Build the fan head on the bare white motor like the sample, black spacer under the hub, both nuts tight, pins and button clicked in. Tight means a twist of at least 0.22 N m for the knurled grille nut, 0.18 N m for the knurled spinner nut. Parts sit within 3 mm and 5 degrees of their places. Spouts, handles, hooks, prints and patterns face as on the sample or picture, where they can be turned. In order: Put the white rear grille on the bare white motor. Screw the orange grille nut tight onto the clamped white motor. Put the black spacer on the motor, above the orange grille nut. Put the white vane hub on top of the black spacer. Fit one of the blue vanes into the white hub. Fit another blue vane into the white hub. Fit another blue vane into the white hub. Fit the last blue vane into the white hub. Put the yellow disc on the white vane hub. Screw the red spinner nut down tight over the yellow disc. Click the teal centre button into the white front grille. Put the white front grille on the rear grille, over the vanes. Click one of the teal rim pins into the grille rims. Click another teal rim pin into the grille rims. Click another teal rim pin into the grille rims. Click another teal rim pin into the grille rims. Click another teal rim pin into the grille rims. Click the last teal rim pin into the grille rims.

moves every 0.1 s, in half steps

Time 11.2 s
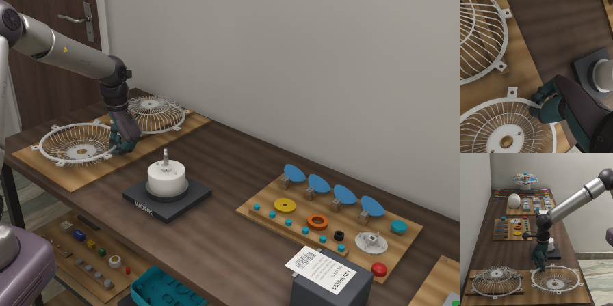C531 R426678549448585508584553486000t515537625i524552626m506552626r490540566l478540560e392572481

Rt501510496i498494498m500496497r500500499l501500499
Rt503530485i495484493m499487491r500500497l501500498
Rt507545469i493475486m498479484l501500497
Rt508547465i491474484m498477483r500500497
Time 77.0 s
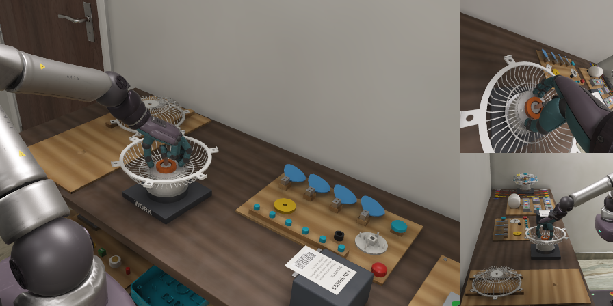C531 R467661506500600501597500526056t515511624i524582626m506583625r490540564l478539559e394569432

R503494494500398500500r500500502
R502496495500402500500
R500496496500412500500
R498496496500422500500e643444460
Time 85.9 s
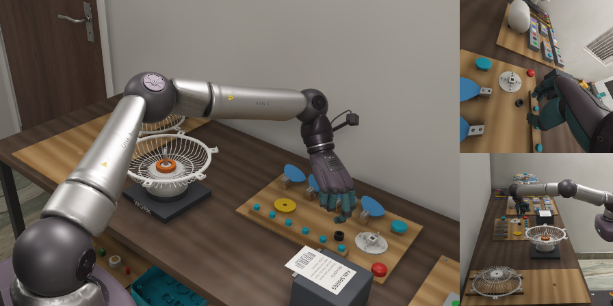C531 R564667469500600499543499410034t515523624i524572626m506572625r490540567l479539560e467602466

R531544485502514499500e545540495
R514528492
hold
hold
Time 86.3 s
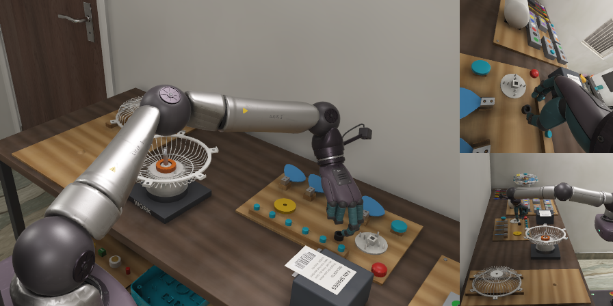C531 R569674467500600500536500407034t515523624i524572626m506572625r490540567l479539560e473607466

hold
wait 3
R498498501
hold
hold
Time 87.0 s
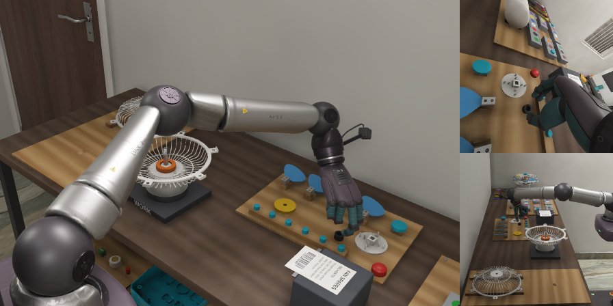C531 R569674467500600500536500407034t515523624i524572626m506572625r490540567l479539560e473607466

hold
hold
R496512497
R496524497501502502500
R496532497
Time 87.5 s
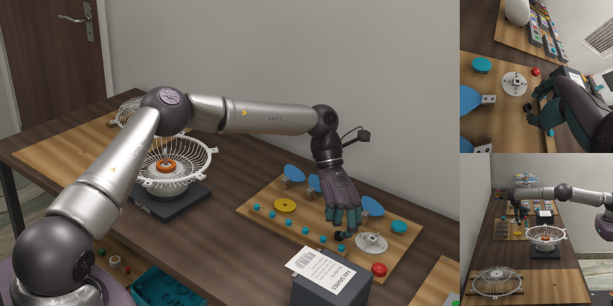C531 R568677467500600500535500406034t515523624i524572626m506572625r490540567l479539560e472608466

R498532496
R499526498
R499520498
R499512498
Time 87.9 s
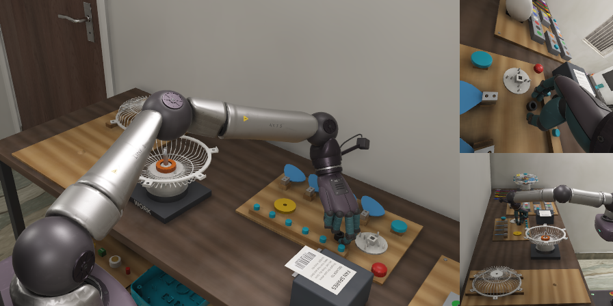C531 R568681467499600500535500406034t515523624i524572626m506572625r490540567l479539560e473610466

hold
hold
hold
Rt500505500i500494500m500495500
hold
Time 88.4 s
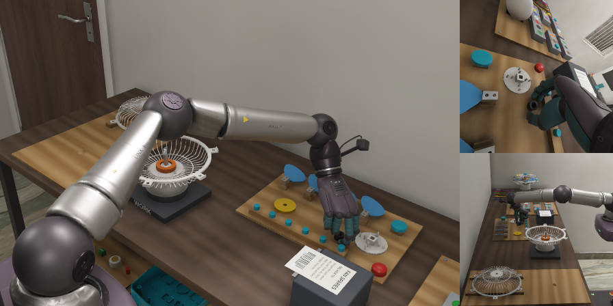C531 R568681467499600500535500406028t515525624i524569626m506569626r490540567l479539560e473610467

Ri500494500m500494500
Rt500504500i500494500m500494500
Ri500494500m500494500
Rt499503500i500494500m500494500
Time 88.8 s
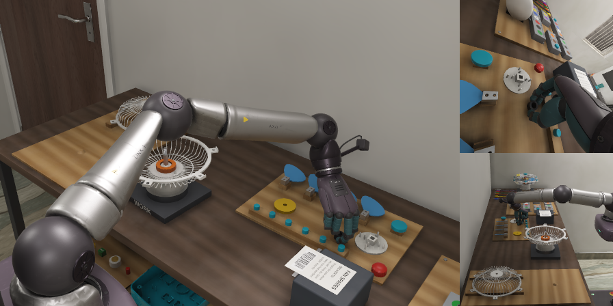C531 R568681467499600500535500406017t515529624i524562626m506561626r490540567l479539560e473610467

Rt499499500i500498500m500494500
Rt500499500m500494500
Rt500503499i500496499m500499499r500500499
Rt501510498i499494498m500499498r500500498l500500498
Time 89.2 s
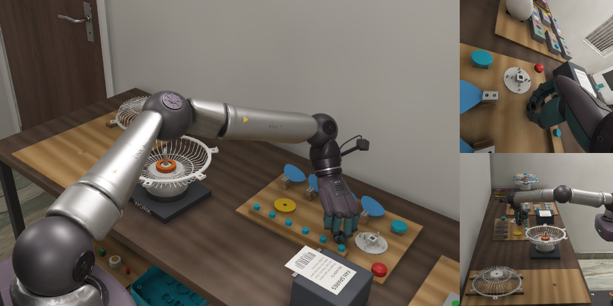C531 R568681467499600500535500406015t515528624i524559626m506558626r490540566l479539560e473610467

Rt501509498i499495499r500500497
Rt501509498m500498499r500500497l501500497
Rt501509498i499495498m500497499r500500497
Ri499494498r500500497l501501497
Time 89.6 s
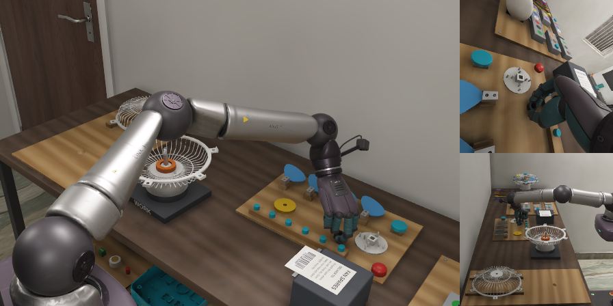C531 R568681467499600500535500406014t515530624i524560626m507558625r490540562l479539557e473610467

Rr500500497
Rr500500497l500500498
Rt502509498r500500497l500500498
R501490497t502510498l500500498
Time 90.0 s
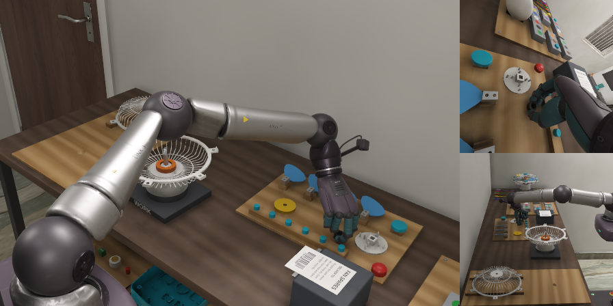C531 R568681467499600500535500406014t515530624i524560626m507558625r491540559l479540554e473610467

R501476497r500501498l500501498
R493454499i499493498m499496499
R480438504500498500500r499501499l500501499
R458426514500496500500t501510497r499501499l500501499
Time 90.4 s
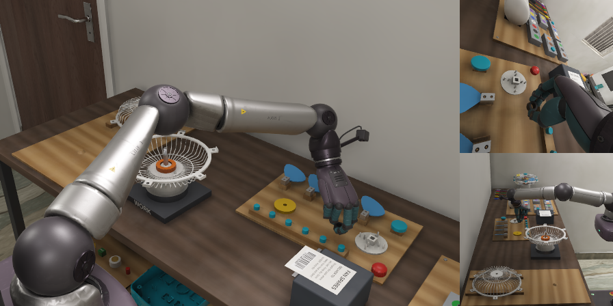C531 R567674468500600500536500407013t515530624i524560626m506558625r490541557l479541552e472607466

R435422522500494500500m500497498
R413424532500492500500t502511497r500501499
R398430538500492500500e398454510
R388438541500492500500i498492497r500502499e394458506
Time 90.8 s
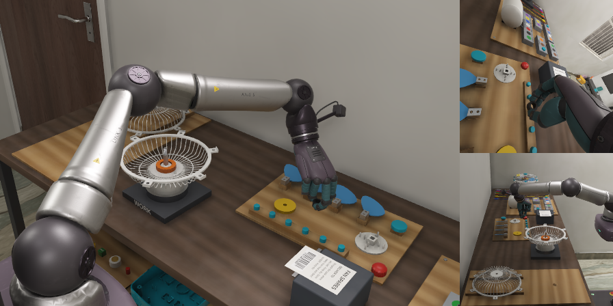C531 R552662473500600500540500408013t515530624i524560626m506558625r490542556l478542551e458597467

R384444543500492500500
R380450543500490500500
R380454543500490500500
R378458544498490501500
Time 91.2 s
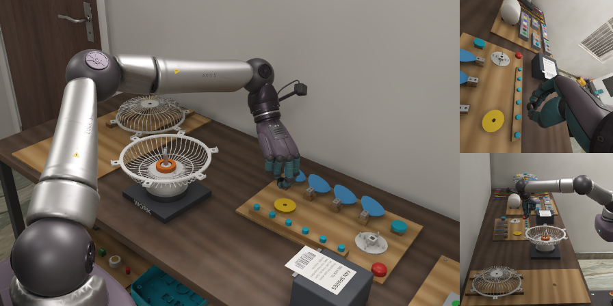C531 R532654481500600500545500411013t515530624i524560626m506558625r490543556l478542551e440590466

R378462544498490501500
R378466544498490501500
R377468545501490502500e411482476
R377470545501490502500
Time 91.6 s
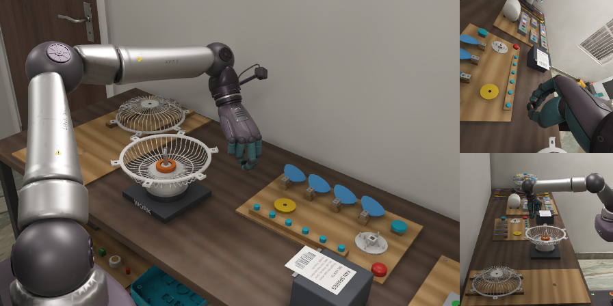C531 R514649487500600500549500413013t515530624i524560626m506558625r490543556l478542551e424586462

R375472546501492502500
R375476546500492500500
R375478546500492500500
R377482545500492500500
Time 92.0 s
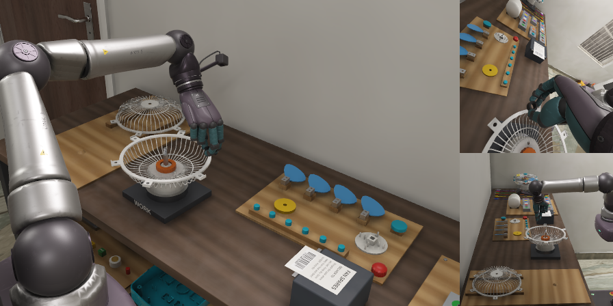C531 R490644496500600500554500416013t515530624i524560626m506558625r490543556l478542551e411584457

R381486545499492503500
R390492540499492503500
R406498536
R425506525500496500500
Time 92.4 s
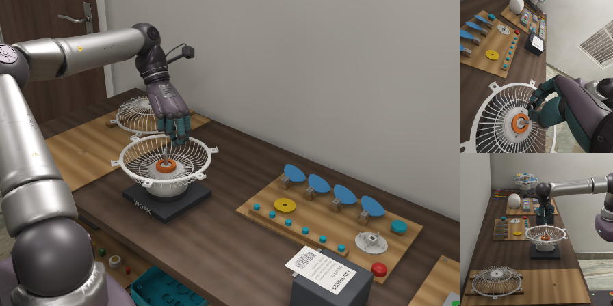C531 R472643503500600500557500418013t515530624i524560626m506558625r490543556l478542551e403584453

R446514518500496500500e473516497
R466516509
hold
hold
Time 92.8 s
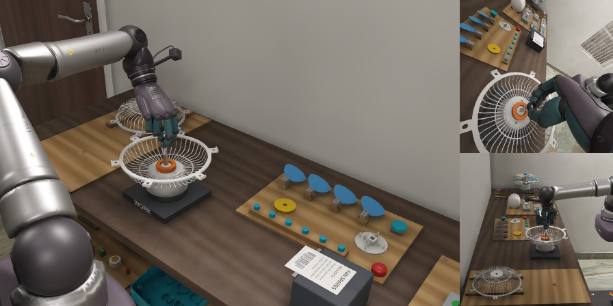C531 R467645505500600499559500419013t515530624i524560626m506558625r490543556l478542551e399586452

Rt501512497m500498500
hold
hold
R501510497
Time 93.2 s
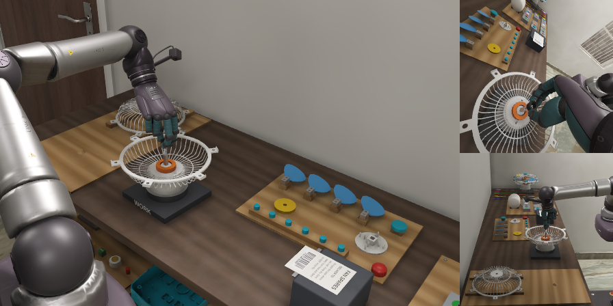C531 R467645505500600499559500419013t514531624i524560626m506559626r490543556l478542551e399586452

R501520497503500501500
R501528497
R501526497
R500522496
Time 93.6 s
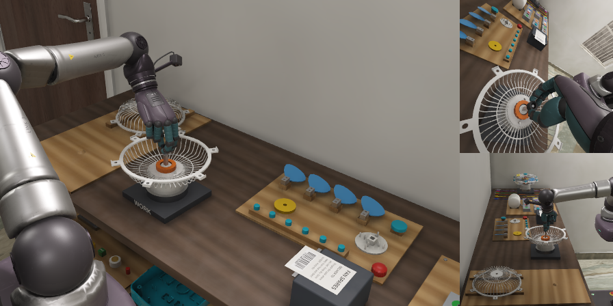C531 R467650505499600500559501419013t514531624i524560626m506559626r490543556l478542551e399587453

R501518497
hold
hold
hold
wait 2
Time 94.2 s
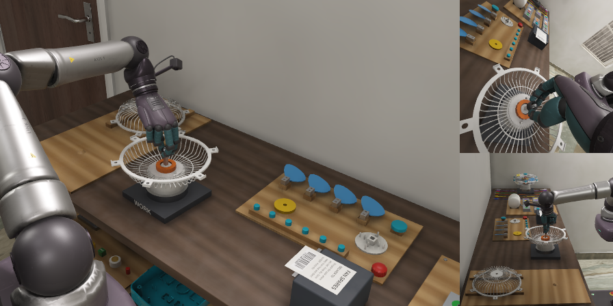C531 R467652505499600501559501419013t514531624i524560626m506559626r490543556l478542551e399588453

R500512496
R500524496
R501532497
R501532497
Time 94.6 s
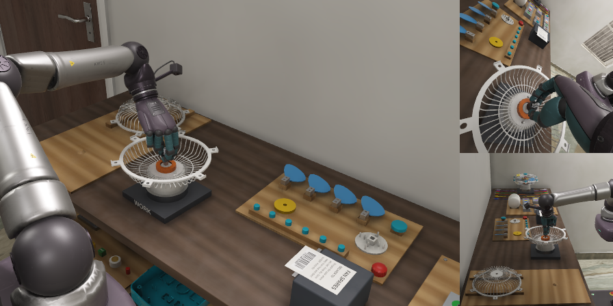C531 R467656505499600500559501419013t514531624i524560626m506559626r490543556l478542551e398589454

R501526497
R501520497t503511497i498491497m500496498
hold
R499504498
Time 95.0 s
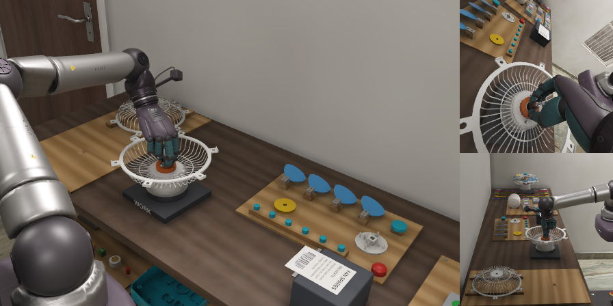C531 R467659505499600500559501419013t515531624i524560626m506558625r490543556l478542551e398590455

hold
hold
Rt501506499i499496499m500499500
R501498497t499500500i500499500m500499500
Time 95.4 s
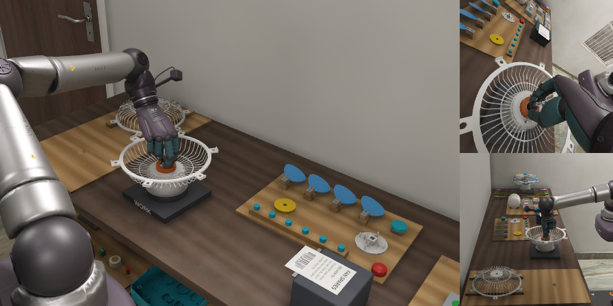C531 R467659505500600500559501419014t514530624i524560626m506558626r490543556l478542551e398590455

Rt500498500i500502500m500502500
Rt500496500i500504500m500504500
Rt501493500i500509500m500510500r500499502l500499501
Rt501495500i500509500r500497503l500499504
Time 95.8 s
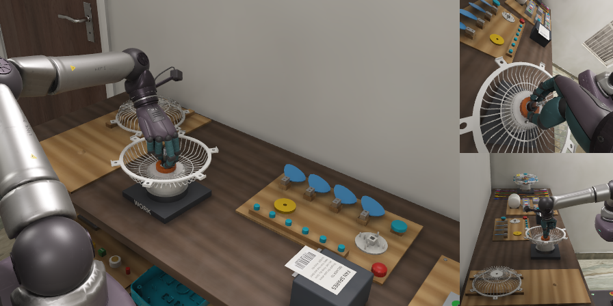C531 R467659505500600500559501419023t514526625i524564626m506563626r490543556l478541551e398590455

Rt501499500i500508499r500499505l500499503
Rt500502500i500502500m500501500r500499504l501499505
R501490497t500496500i500504500m500505500
R501474497r500500502l501499504
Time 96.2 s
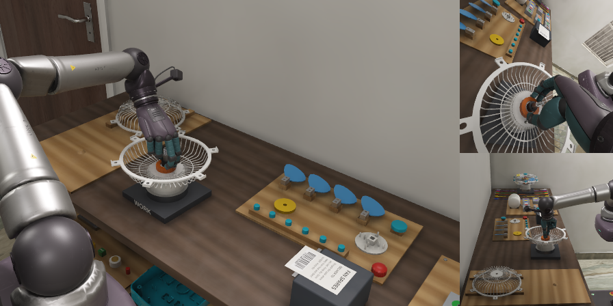C531 R467658505499600500559501419034t515522625i524572626m506571626r490541562l479540557e398590455

R503452496t500496500r500500502l500500502
R506432494500496500500r500500502l500500502
R525422488500492500500r500500502
R554420477500486500500r500500502e517464486
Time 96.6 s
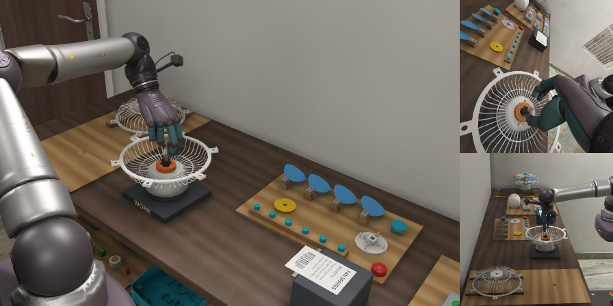C531 R469648504499600501561501421039t515520625i524574626m506573626r490541564l479539560e399586452

R586434466500482500500r500500502e526466490
R608456456500478500500e533468493
R622476451500476500500e537470498
R625492449500474500500
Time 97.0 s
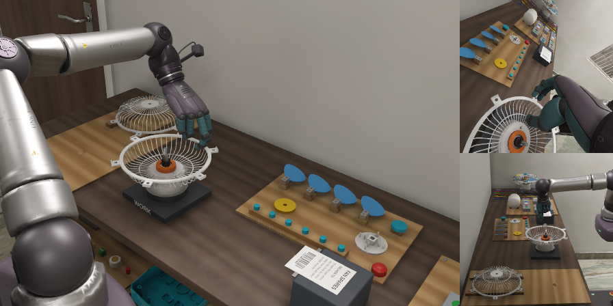C531 R487640498499600500570501429039t515520625i524574626m506573626r490541566l479539560e405580451

R628502450500472500500
R628510450501472497500
R626516451501472497500
R625522449501470497500
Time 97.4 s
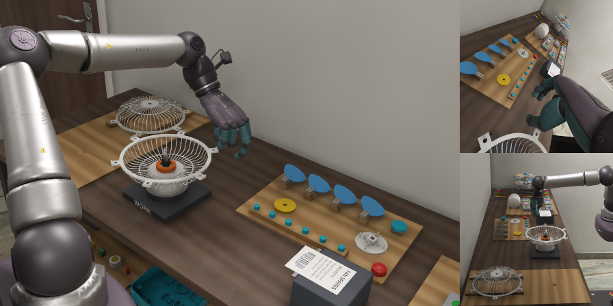C531 R508642490499600500581501441039t515520625i524574626m506573626r490541566l479539560e413576452

R625526449500470500500
R625530449502470499500
R624532452501470497500
R624534452501470497500
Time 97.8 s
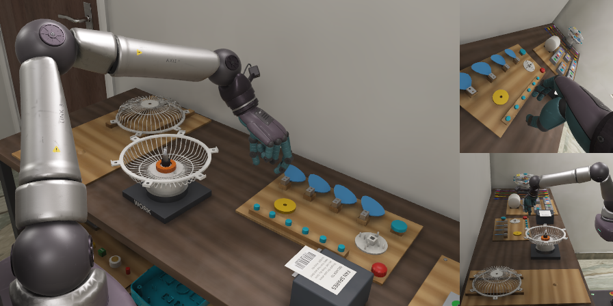C531 R529647483499600500590501456039t515520625i524574626m506573626r490541566l479539560e425573453

R623536453501468497500
R623538453502470499500
R622542451502470499500
R622544451502472499500
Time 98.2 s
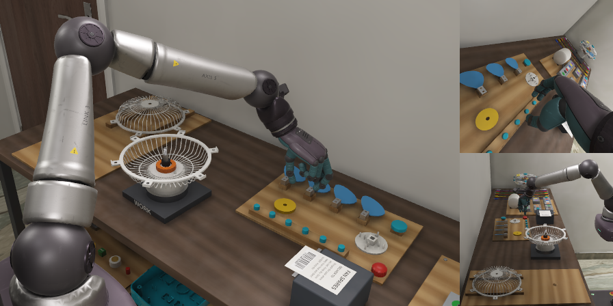C531 R547653477499600500596501471039t515520625i524574626m506573626r490541566l479539560e441572454

R623546453502472499500
R621548454501472497500
R617550456502474499500
R611552457502476499500
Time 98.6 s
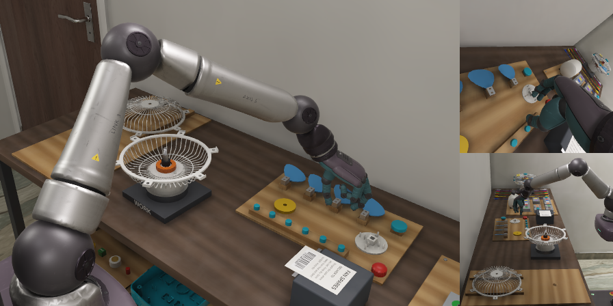C531 R567661469499600499599500486039t515520625i524574626m506573626r490541566l479539560e461573451

R601552460502480499500
R585550467502482499500
R566544475502486499500
R545538482502490499500
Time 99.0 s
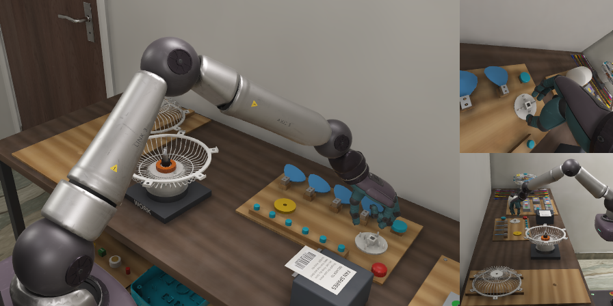C531 R583669464499600499600501497039t515520625i524574626m506573626r490541566l479539560e478577446

R525528488
R511516494
hold
hold
hold
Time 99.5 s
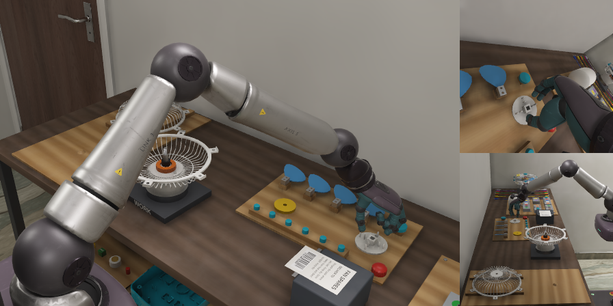C531 R586673463500600500600500500039t515520625i524574626m506573626r490541566l479539560e482578445

R499512498502494499500
R498524496502488499500
R500532496
R501532497
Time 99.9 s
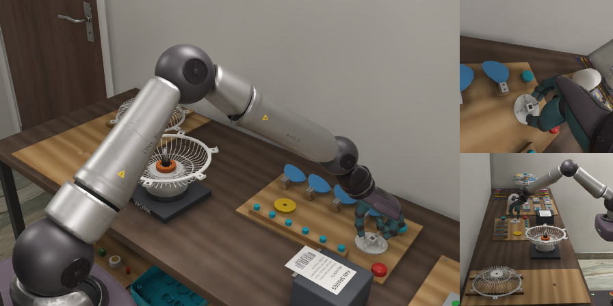C531 R586677462500600500600500504039t515520625i524574626m506573626r490541566l479539560e484578443

R499528498
R497522499500498500500
R499512498
hold
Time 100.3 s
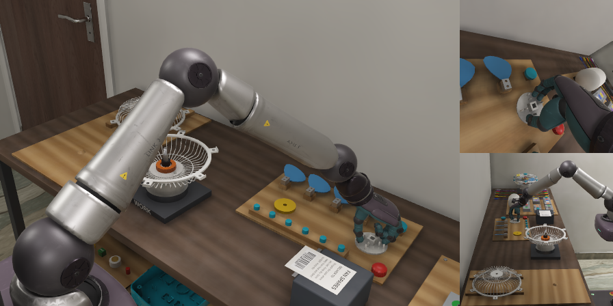C531 R586680463500600500600500505039t515520625i524574626m506573626r490541566l479539560e486580443

hold
hold
Rt500506500i500495500m500494500
hold
Rt500506500i500494500m500494500
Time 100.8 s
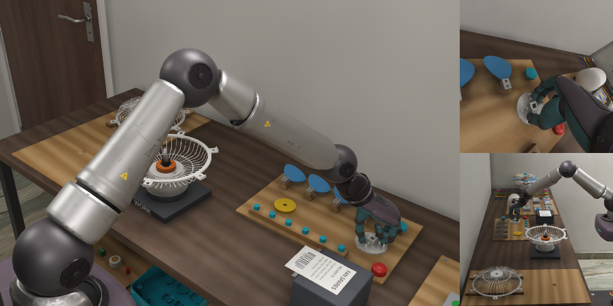C531 R586681463500600500600500505031t515524625i524570626m506569626r490541566l479539560e486580443

Rt500505500i500494500m500494500
Rt500505500i500494500m500494500
Rt500501500i500494500m500497500
Rt500505499i500498500m500498499
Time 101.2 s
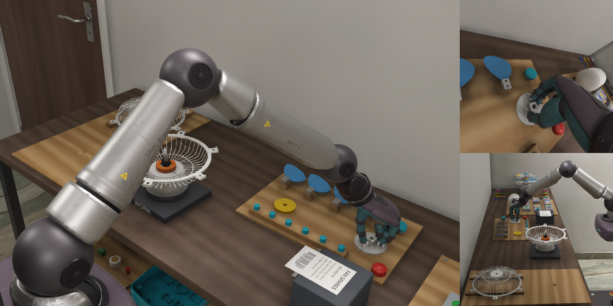C531 R586680463500600500600500505023t515526625i524565626m506564626r490541566l479539560e486580443

Rt501510498i499498499m500497498r500500498l500500498
Rt501515496i499496498m500495497r500500497
Rt501513496l501500497
Rt501511497i500493498m499494498r500500497
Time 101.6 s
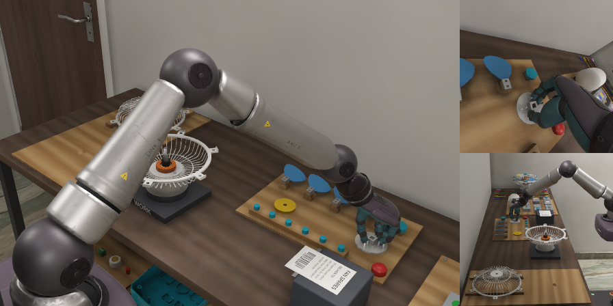C531 R586681463500600500600500505021t515529624i523565626m507564625r490541563l479539557e486580443

Rt501508498i500494499r500500497l501501498
Rm499495499r500500497l500500498
Rm500496499r500500497l500500498
Rl500500498
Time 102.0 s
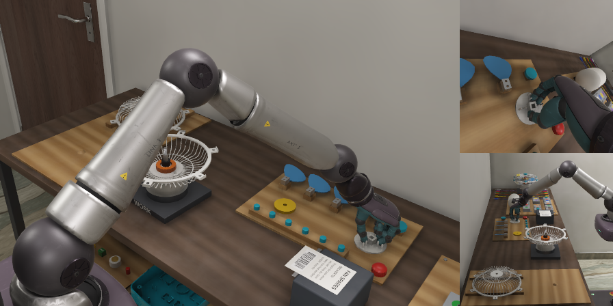C531 R586681463500600500600500505020t515529624i524565626m506563625r490540559l479540554e486580443

Rr500501497l500501498
hold
R499490498
R497474499r499501499l500501499
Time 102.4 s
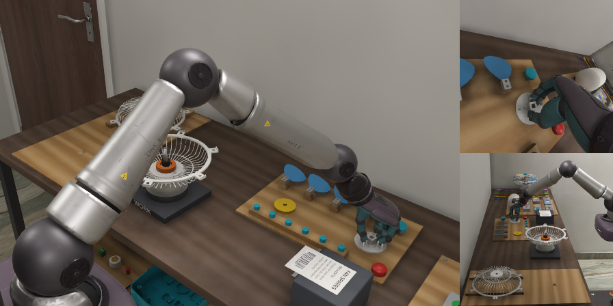C531 R586680463500600500600500505020t515529624i524565626m507563625r490541557l479541553e486580443

R489452501
R474436507
R451426515500498500500
R426424527e418450509
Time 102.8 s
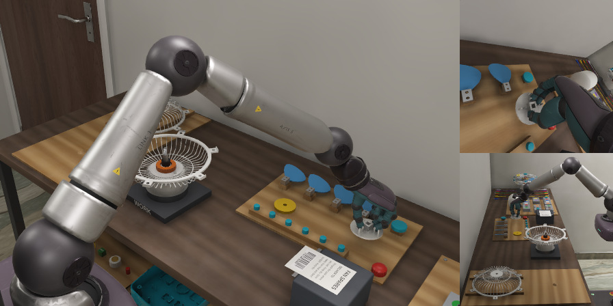C531 R581670464500600501600500506020t515529624i524565626m507563625r490542557l478542552e481575442

R403426535500496500500e400448509
R388434541
R379442542500496500500t501510498i499494498r500501499l500500499
R376448544500496500500t501511497i499493498m499495498
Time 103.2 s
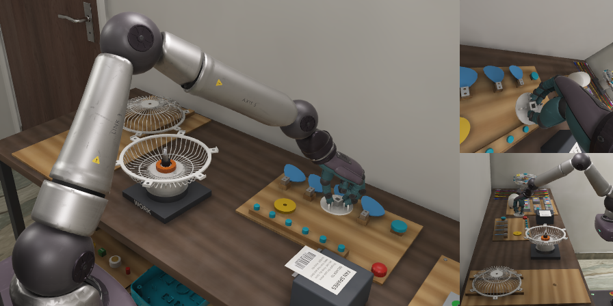C531 R563659471501600501600499508020t515528624i524564626m507563625r490542556l478542551e463566443

R374454545500496500500t501512497
R372458545500496500500
R372462545501496502500
R372464545499494503500
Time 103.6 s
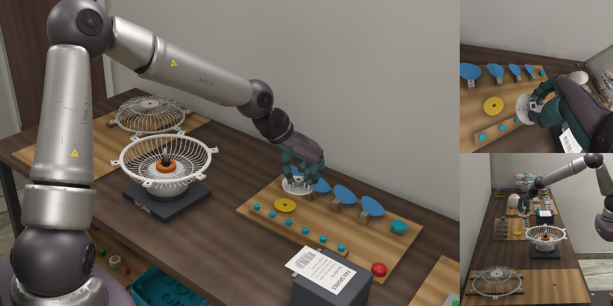C531 R542652479501600501599499510020t515529624i523564626m506563625r490543556l478542551e444560441

R372466545
R372468545500494500500
R371472544
R369474545500496500500
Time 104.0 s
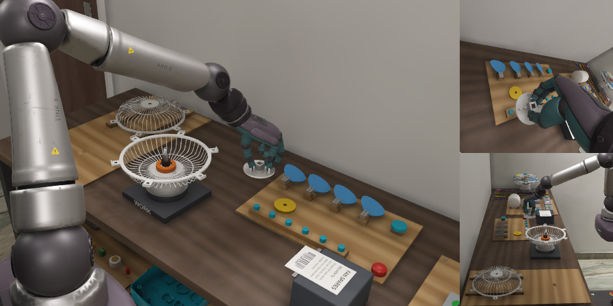C531 R520647486501600501599499513020t515529624i523564626m506563625r490543556l478542551e427558436

R370476546500496500500
R370476546501494502500
R369480545t501510498m500496499
R369482545501496502500t501509498i500495499m500497499
